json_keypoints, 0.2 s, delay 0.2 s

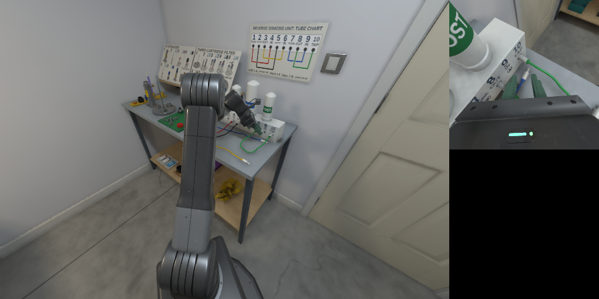R 497 -481 75, -27 -60 -75, -91 41 0, 30. Camera -89 -35 512, 72 -30 -62, -38 -92 0
{"arm": {"points": [528.8, -409.4, 165.6, 519.4, -491.6, 75.1, 473.7, -471.1, 75.1]}}

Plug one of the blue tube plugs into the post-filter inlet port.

{"arm": {"points": [527.2, -420.3, 144.7, 516.1, -501.4, 53.5, 470.9, -480.0, 53.6]}}
